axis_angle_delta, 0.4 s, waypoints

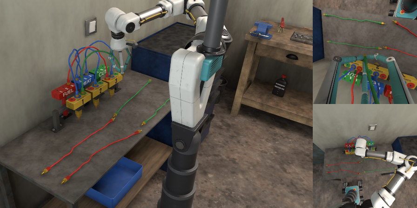R 485 -273 246, 4 -24 -97, 33 92 -21, 8, tips 0 -9 198, 9 6 198, -10 6 198. Base. Camera -289 876 929, 38 -76 -53, -87 -49 8

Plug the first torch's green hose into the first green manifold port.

position: 1.6 5.6 11.4; rotation: 0.14 0.12 0.98 19.6; gripper: 1.9; thumb: 0.0 1.8 -0.7; index: -2.6 -1.5 -1.3; middle: 2.7 -1.4 -1.3
